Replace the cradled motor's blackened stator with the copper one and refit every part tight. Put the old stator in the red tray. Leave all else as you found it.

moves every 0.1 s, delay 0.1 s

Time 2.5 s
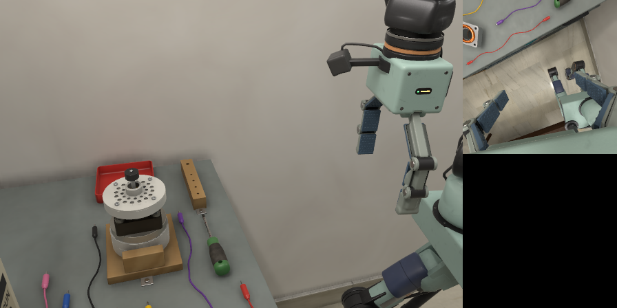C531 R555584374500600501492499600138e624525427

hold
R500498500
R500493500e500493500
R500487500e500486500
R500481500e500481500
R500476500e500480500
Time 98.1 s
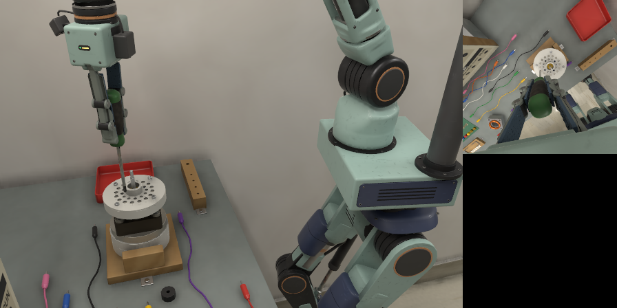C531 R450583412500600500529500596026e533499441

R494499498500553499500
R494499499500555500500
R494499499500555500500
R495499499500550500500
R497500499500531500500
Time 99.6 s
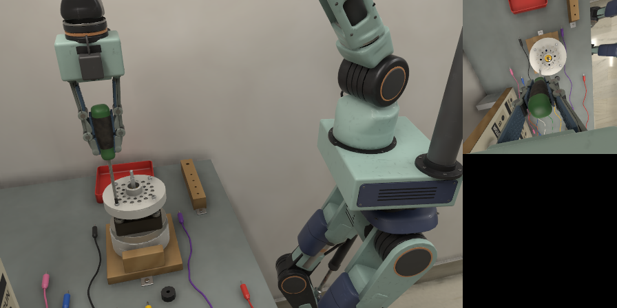C531 R447589411500600500592500539026e530502434

R499503500500447501500
R499503500500446501500
R499503499501446501500
R499503499501446501500
R499503500500447501500
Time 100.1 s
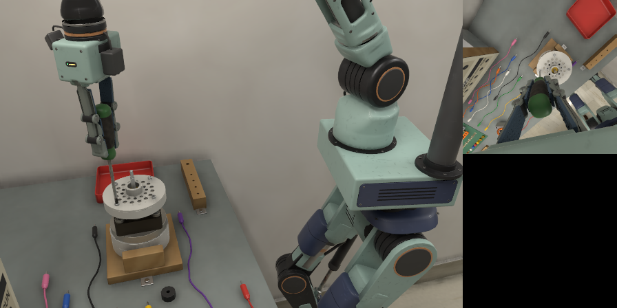C531 R446589411500600500519500598026e528502439

R500503500500446500500
R500503500501446501500
R501503500501446501500
R500503501500447501500
R500503501500447500500
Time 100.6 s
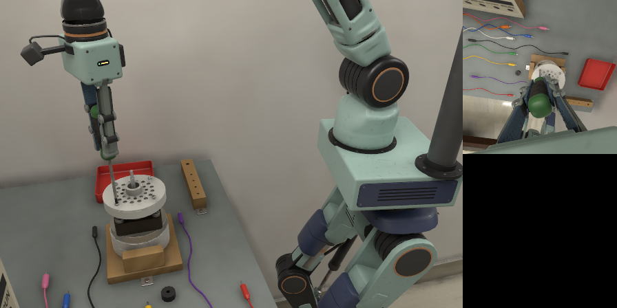C531 R447589410500600500435500576026e527502443

R500503501501446500500
R501503501501447501500
R501503501500447501500
R501503502500446501500
R501503502501446501500
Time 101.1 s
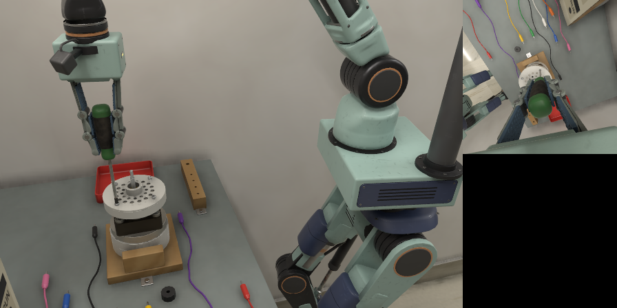C531 R447589410500600499402500479026e525502448

R501503502501446501500
R500503502501447500500
R500503502501447500500
R500503503501447501500
R500503503500446501500
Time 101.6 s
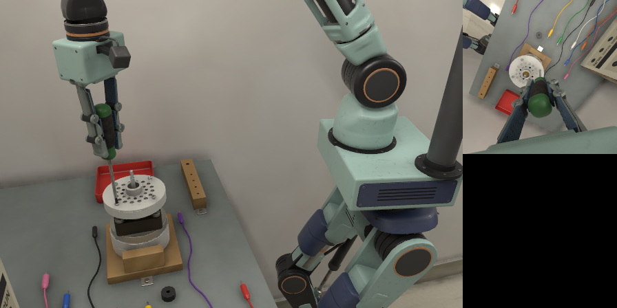C531 R447589410500600500463500407026e523503453

R499503503500450500500
R499503502501468500500
hold
R500503501501498500500
hold
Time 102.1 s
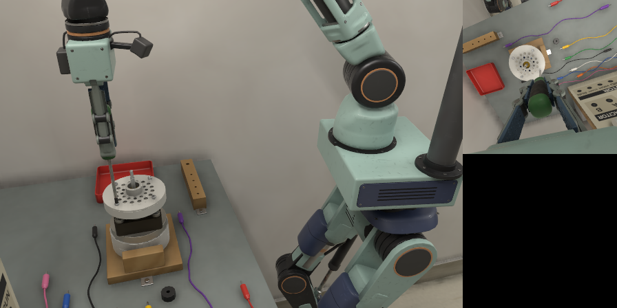C531 R447589411500600499520499402026e521504457

R500502502
R500500501501504500500
R500497501501511500500
R500497501501528500500
R500498500501546500500
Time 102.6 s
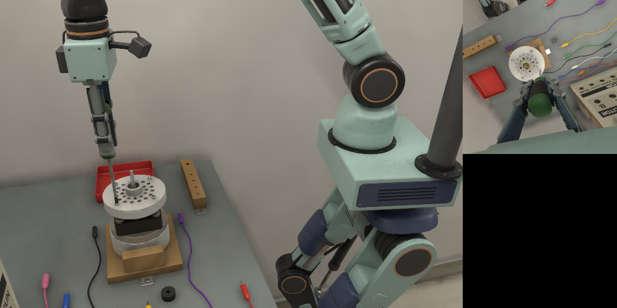C531 R447588411500600499508499400026e522504456

R501500498501555499500
R500500498501555499500
R500500499500555499500
R500500499500556499500
R499500499500557499500
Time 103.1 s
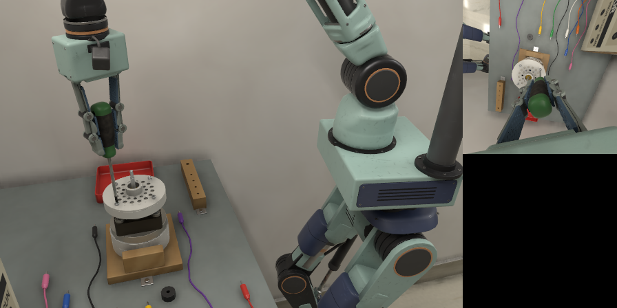C531 R447588411500600500427500431026e524502451

R498500499501556499500
R498500500501556500500
R499500500501556500500
R499500500500556500500
R499500500500557499500
